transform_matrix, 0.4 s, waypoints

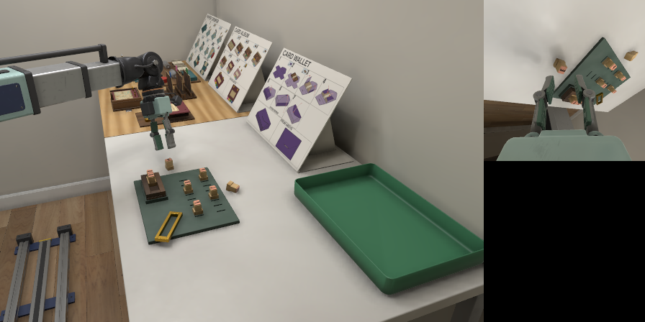R 274 -581 877, -38 -5 -93, -69 -65 32, 36. Base. Camera -765 -445 1367, 83 -30 -47, -35 -94 -2
matrix: 0.613 -0.695 -0.376 0.274 -0.762 -0.645 -0.051 -0.581 -0.207 0.318 -0.925 0.877; gripper: 0.036
base: 0.000 0.000 0.000

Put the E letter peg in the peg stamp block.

matrix: 0.204 -0.979 -0.022 0.261 -0.979 -0.204 -0.003 -0.582 -0.002 0.022 -1.000 0.873
